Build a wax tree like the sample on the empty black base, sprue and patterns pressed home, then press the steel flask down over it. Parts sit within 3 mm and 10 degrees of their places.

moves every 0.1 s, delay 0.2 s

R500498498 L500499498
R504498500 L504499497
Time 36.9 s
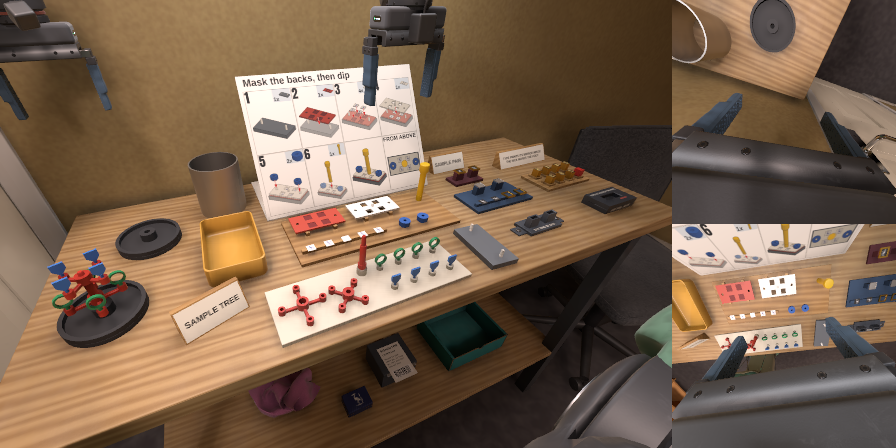C535 R524533390500600500588500547110e636481330 L381539389500600500412500453110e337502271

R510499504 L511500495
R522499511 L524503491
R534498517 L537505486500501500460
R542498521 L545507484500501500460
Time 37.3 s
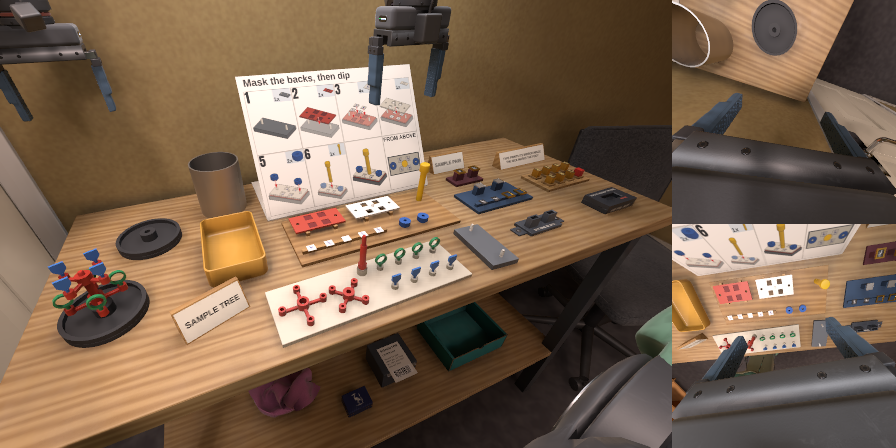C535 R530534392500600500588500547110e640484329 L386540387500600500412500453110e338502271

R545498523 L548507483500501500460e507498509
R540498521 L549508482500501500460e509497511
R533498517 L548508482500501499460e510498512
R523498511 L547508482500501499464e511499514
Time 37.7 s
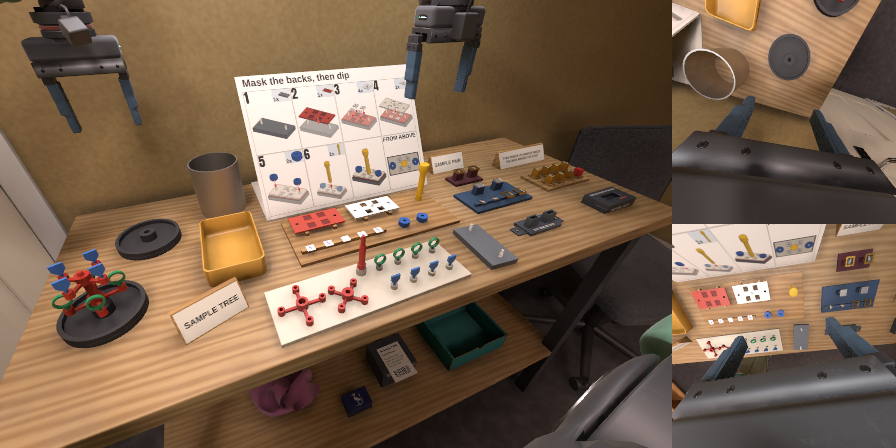C535 R547534402499600499588501547110e648496328 L406544380499600500411499454070e339500273

R514498507 L547507482e513498516
R507498503 L548508483500501499500e515498518
R503498500 L549508483e516498519
L550508482500501500500e518498521
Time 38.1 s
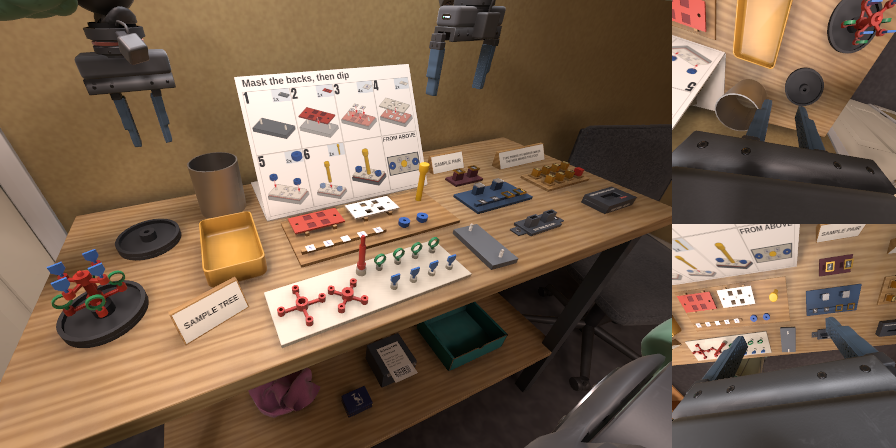C535 R555534406500600500588501547110e651501327 L427548373500600500411500455034e344498277

L548508482500501500500e519498521
L548508483e521497521
L549508483500501499500e523497522
L549508482e524498523
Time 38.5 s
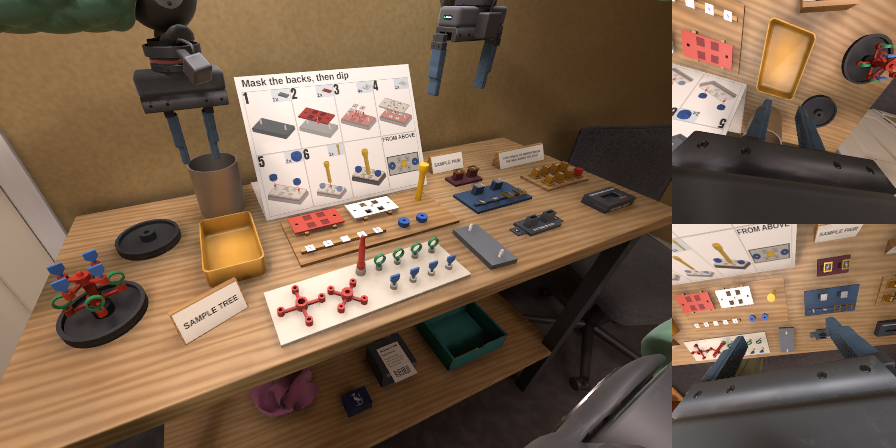C535 R555534406500600500588500547110e651501327 L448552366500600500410500456034e352495284

L548507483500501500500e526498524
L548507482e528497524
L548507483500501499500e529497523
L548508482
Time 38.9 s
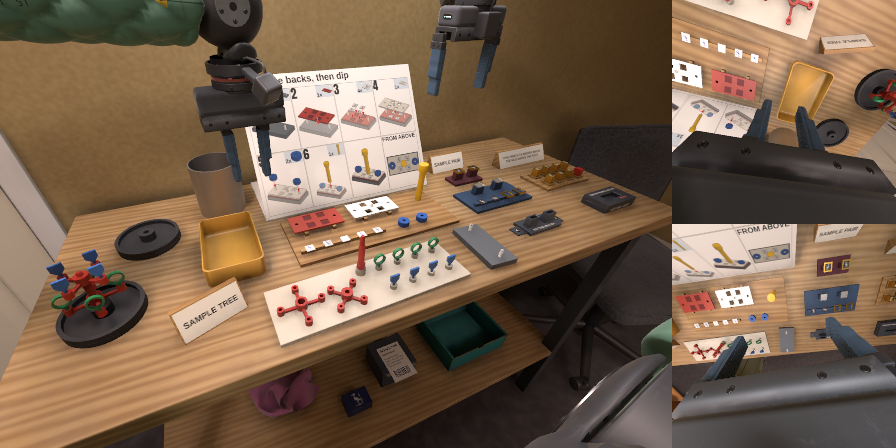C535 R555534406500600500588500547110e651501327 L469556359499600500409499457034e362492293

L549508482500501500500
L548508483500501500500
L548509483500501499500e536499522
L543513484500501499500
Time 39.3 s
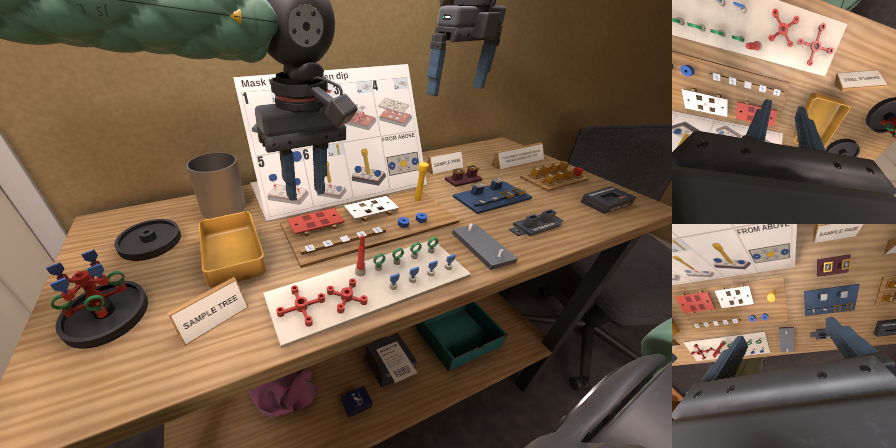C535 R554534406500600500588500547110e651500327 L488559353499600500409499459034e372490299

L536518486
L523520490
L509516495
L501509498501501499500
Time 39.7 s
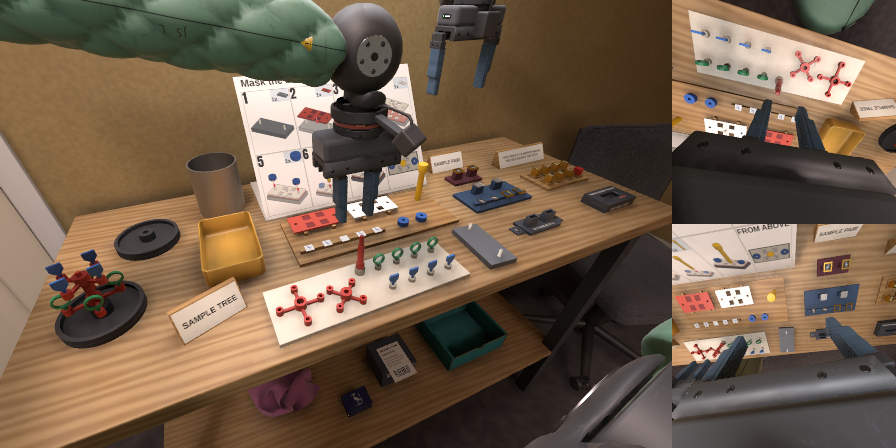C535 R554533406500600500588500547110e650500327 L506568346500600500408499460034e387490308

hold
L500499499500500500500
hold
L500499499
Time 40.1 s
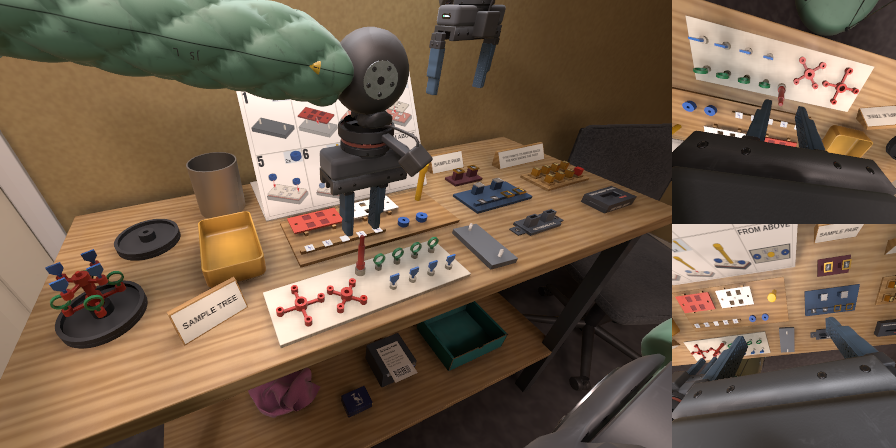C535 R554533406500600500588500547110e650500327 L507570346500600500408500460034e388492309

hold
hold
R499496497 L498498497
R499496497
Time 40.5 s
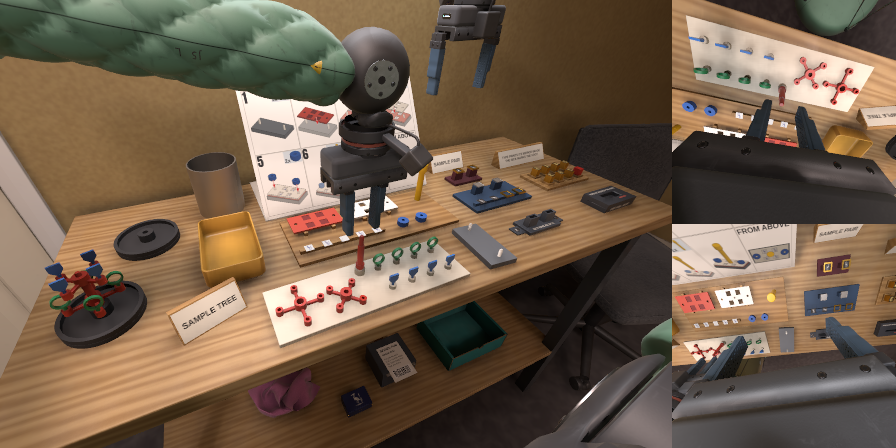C535 R554533406500600500588500547110e650500327 L506570346500600500408500460034e388492309

R499497497 L499498498
L500498499
hold
hold
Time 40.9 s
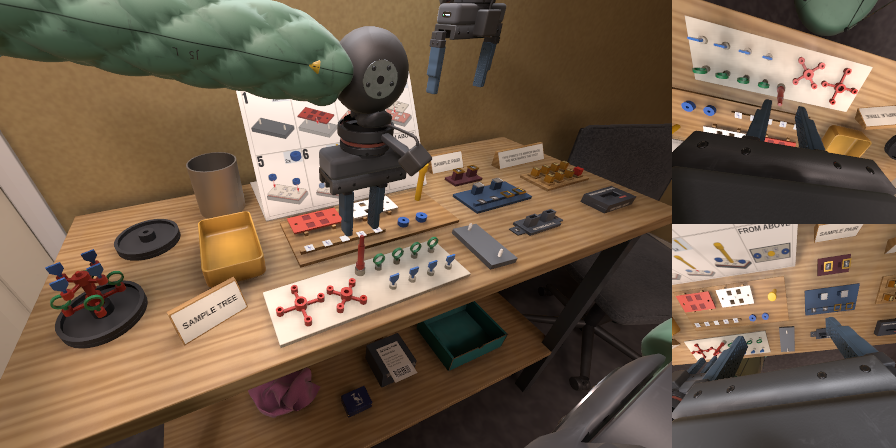C535 R554533406500600500588500547110e650500327 L506570346500600500408500460034e387492309

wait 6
L500498498
hold
hold
L502505501
L503512503
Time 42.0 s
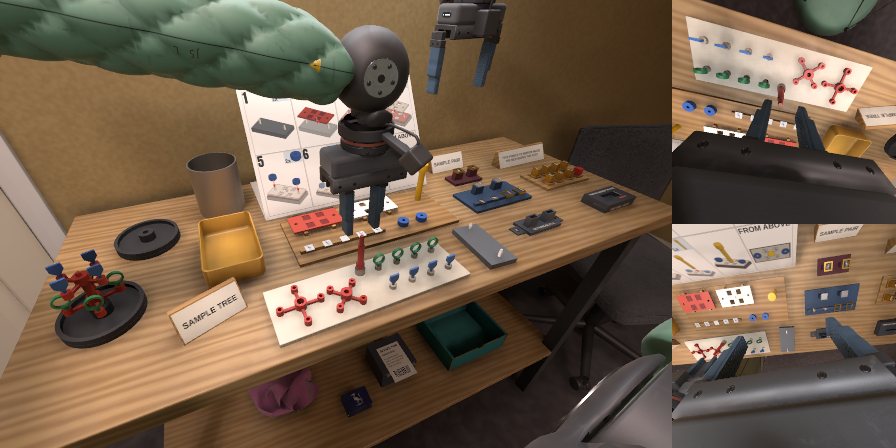C535 R554533406500600500588500547110e650500327 L506570346500600500408500460034e388492309

L502522502e507512510
L500528500e505513510
L499526499
L499518498
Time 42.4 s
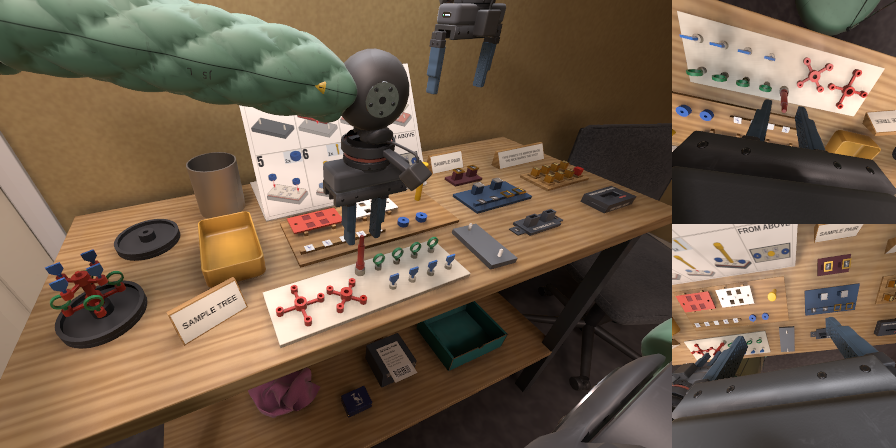C535 R554533406500600500588500547110e650500327 L507579347500600500408500460034e389495312

L500509498
L500503498
hold
hold
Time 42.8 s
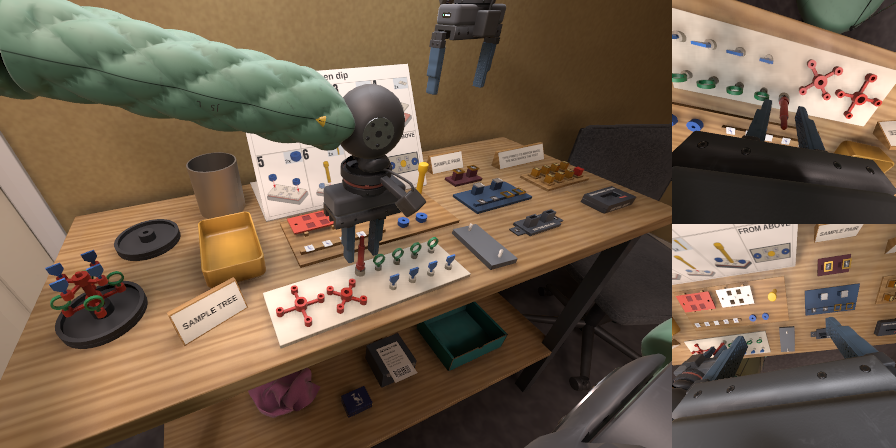C535 R554533406500600500588500547110e650500327 L507585347500600500408500460034e390498313

L500499499500500500466
hold
hold
hold
hold
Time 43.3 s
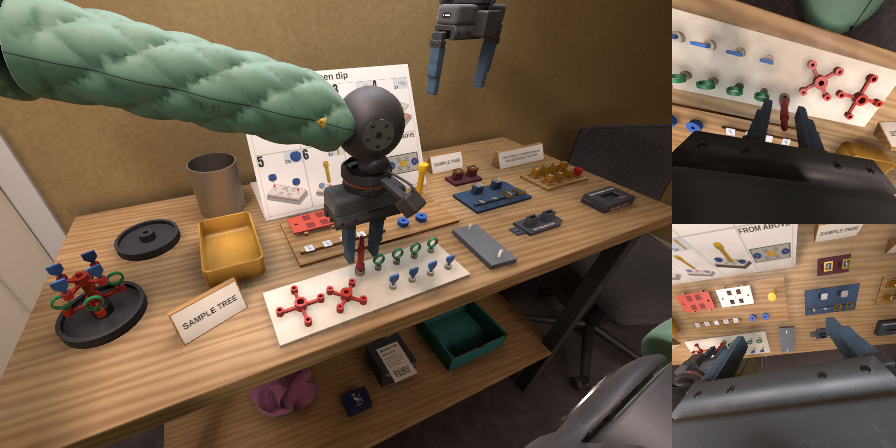C535 R554533406500600500588500547110e650500327 L507585347500600500408500460013e390498313

hold
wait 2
L499493499
L499486499
L500477498
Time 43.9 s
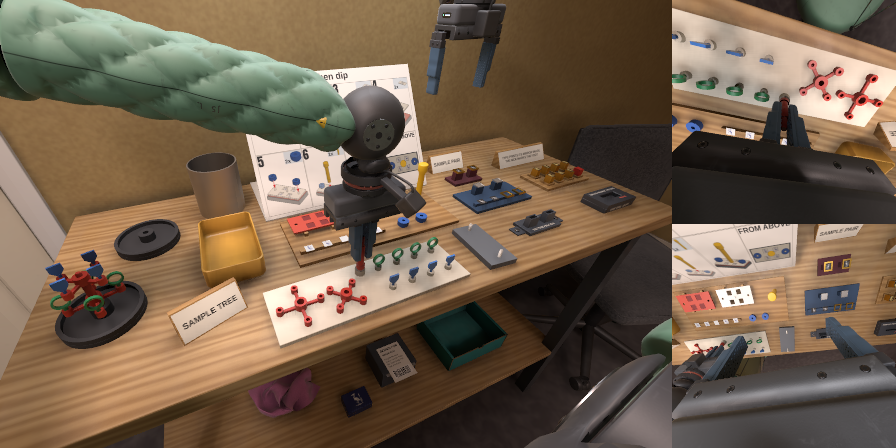C535 R554533406500600500588500547110e650500327 L507584347500600500408500460009e389498313

L498470499
L485465502e490489489
L471466505
L459476507
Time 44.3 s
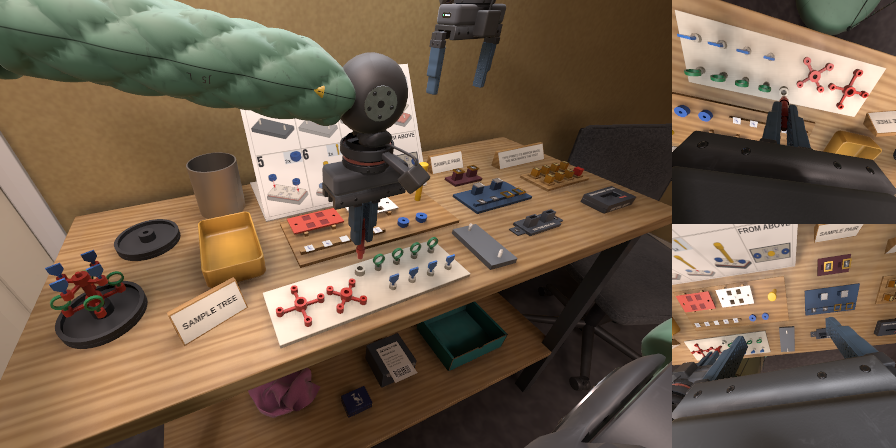C535 R554533406500600500588500547110e650500327 L505573348500600500408500460009e386493309

L450488509
L447496511e464510482
L449499511e468510483
L450499510e468511483
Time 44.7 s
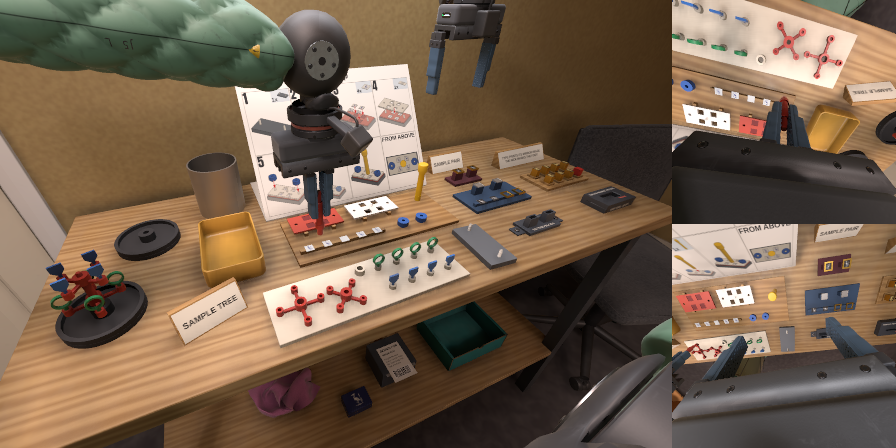C535 R554533406500600500588500547110e650500327 L485566352501600500408501460009e371494300

L449499509e469512482
L446499510e469513480
L446498510e471514481
L447498510e473513481
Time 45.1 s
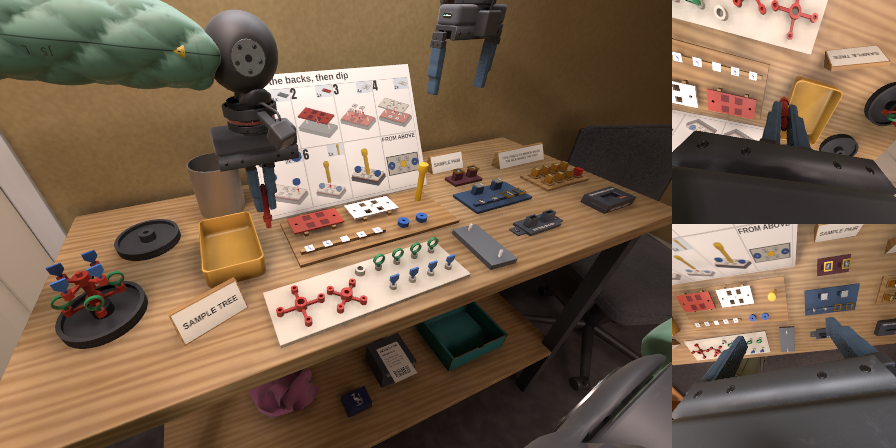C535 R554533406500600500588500547110e650500327 L463566357500600500408500460009e356497291

L448499510e476512482
L448499511e478513483
L448498511e479513483
L449499510e481513484
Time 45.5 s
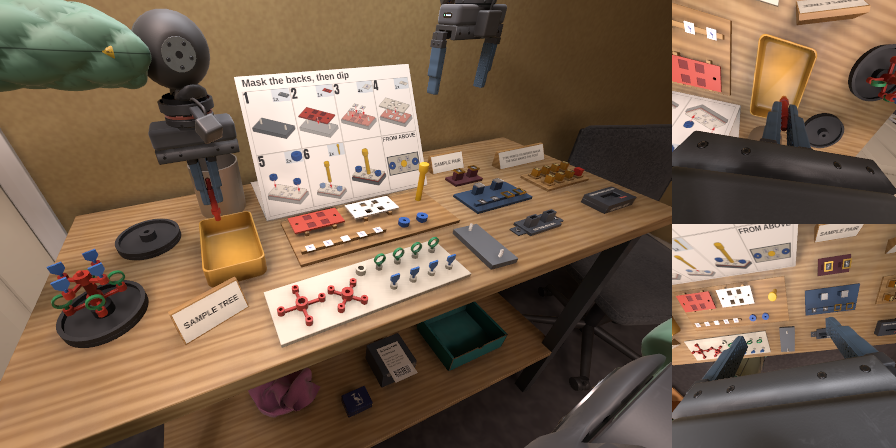C535 R555533406500600500588500547110e651500327 L440567363501600500408500460009e344502281

L448499510e482513484
L448502510e484514486
L452508509e486515489
L463519507e489517494
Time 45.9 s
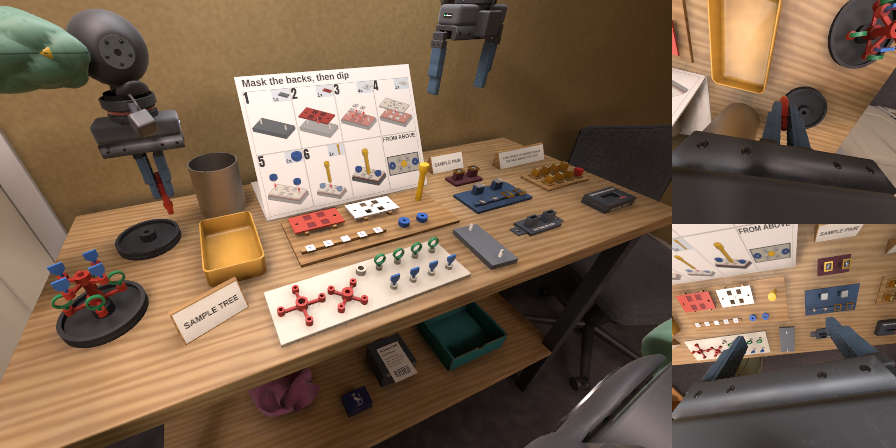C535 R555533406500600500588500547110e651500327 L418567368501600500408500460009e335507272

L474527505
L487524502
L497516499
L501507498501501500500
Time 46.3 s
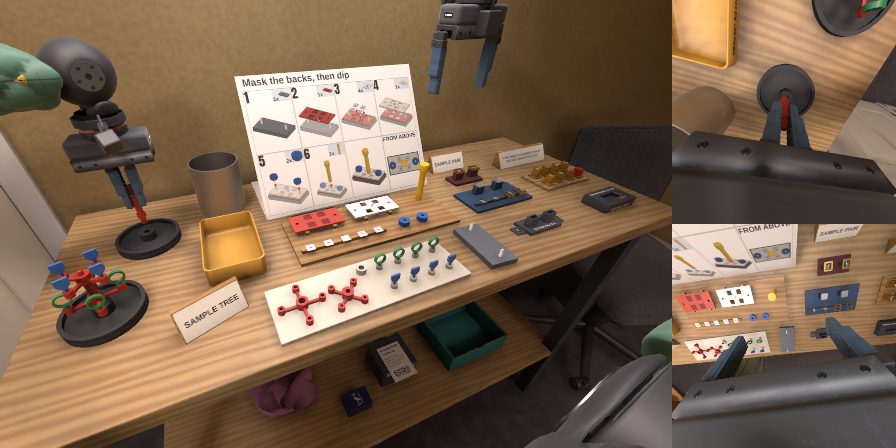C535 R555533406500600500588500547110e651501327 L406577371500600499408500460009e331513269

hold
L500498498500500500500
hold
hold
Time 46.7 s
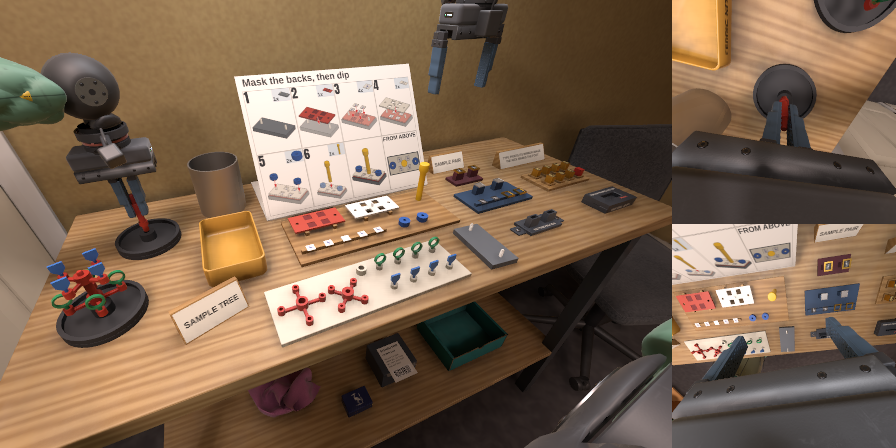C535 R555533406500600500588500547110e651501327 L406579370500600500408500461009e330515269

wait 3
L498499501
L496500503
L496501502
L497500501
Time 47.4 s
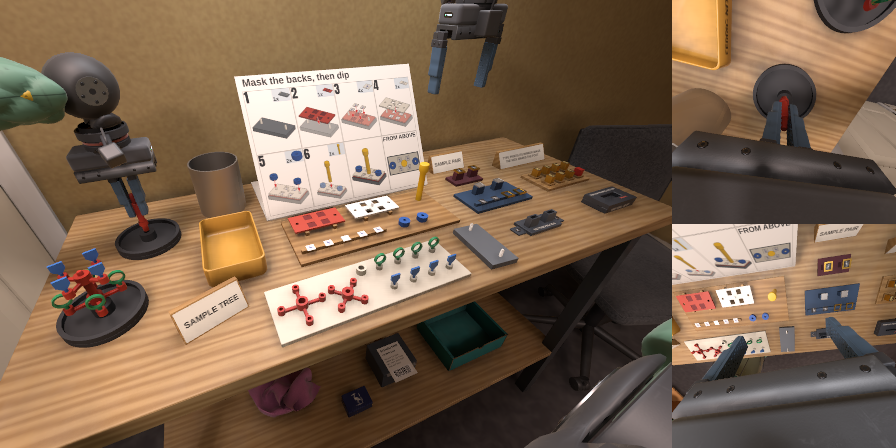C535 R555533406500600500588500547110e651501327 L405579371500600500408500461009e330515269

hold
L500499500
L500499499
hold
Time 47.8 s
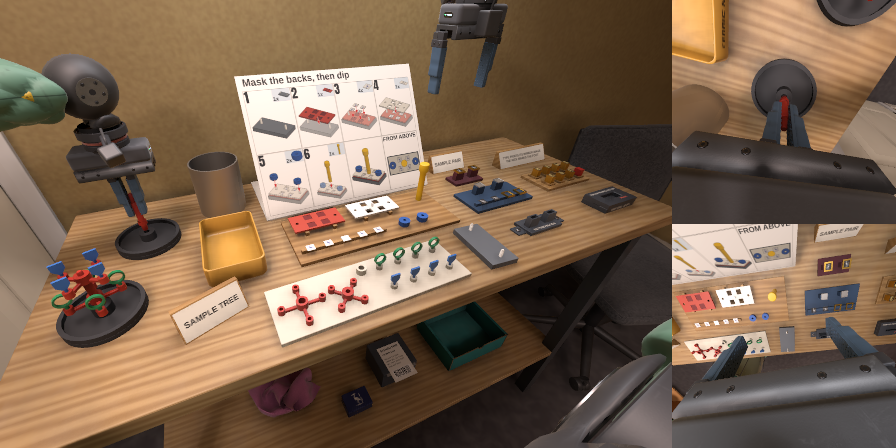C535 R555533406500600500588500547110e651501327 L405580372500600500408500461009e330515270

hold
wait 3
L500500499
L500501499
L500502499
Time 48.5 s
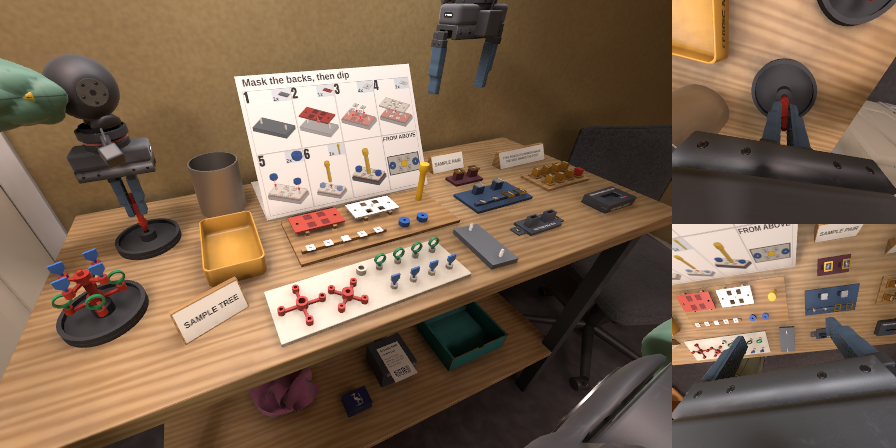C535 R555533406500600500588500547110e651501327 L405580372500600500408500461009e330515270

L500503498
L499504498
L500504499
L500502499
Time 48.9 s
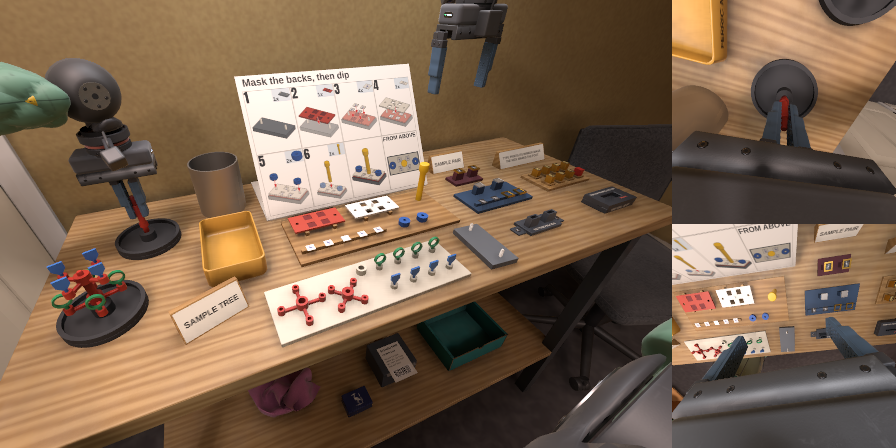C535 R555533406500600500588500547110e651501327 L405582372500600500408500461009e330516270

hold
hold
L499504499
L499509499e502504506
L500511499
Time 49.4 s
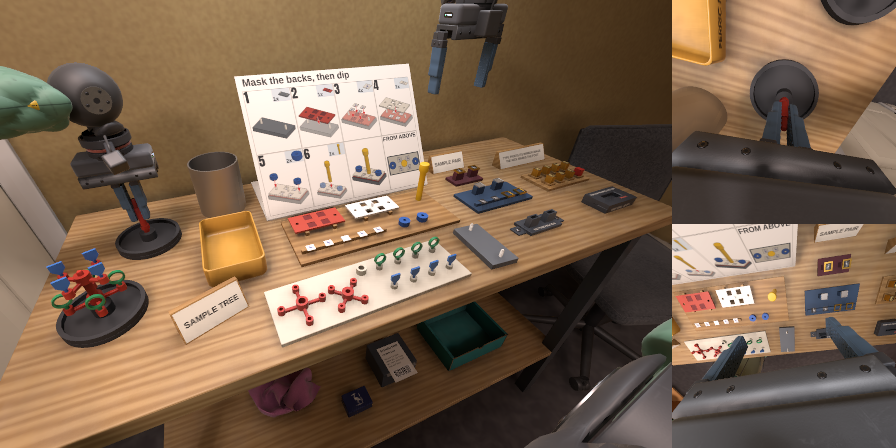C535 R555533406500600500588500547110e651501327 L405583372500600500408500461009e330517270

L500510499
L500511499
hold
L499504499
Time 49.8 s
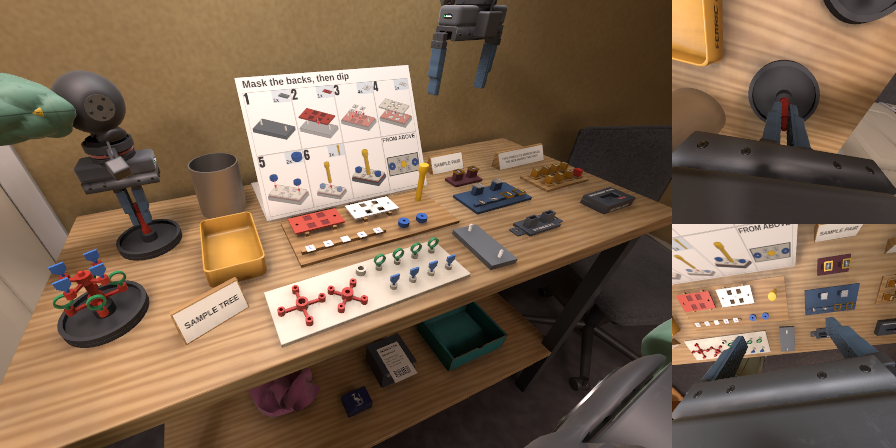C535 R555533406500600500588500547110e651501328 L404585373500600500408500461009e330517271

L499498499
L500495499
L500493498
hold
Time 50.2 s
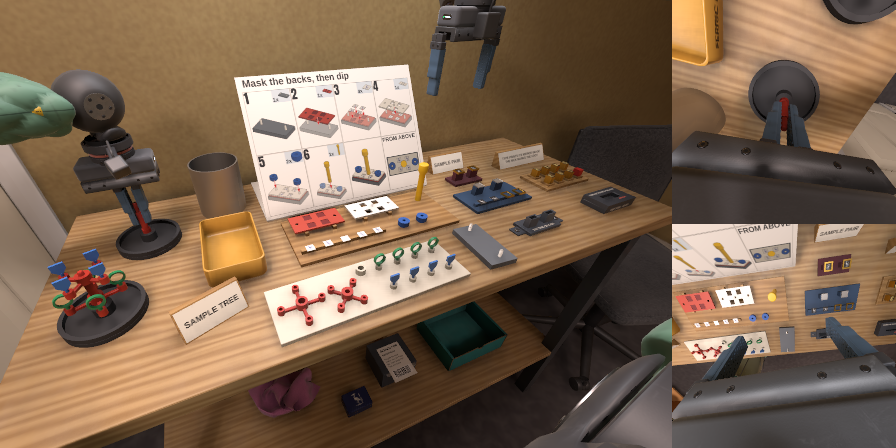C535 R555533406500600500588500547110e651500327 L404584372500600499408500461009e330517271

hold
hold
hold
L500502499
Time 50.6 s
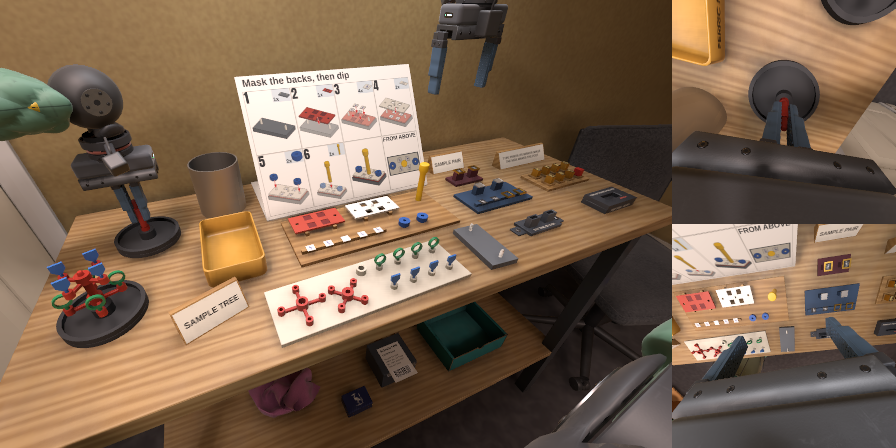C535 R555533406500600500588500547110e651501327 L405583372500600500408500461009e330517270

L500504499500500500512
hold
hold
hold
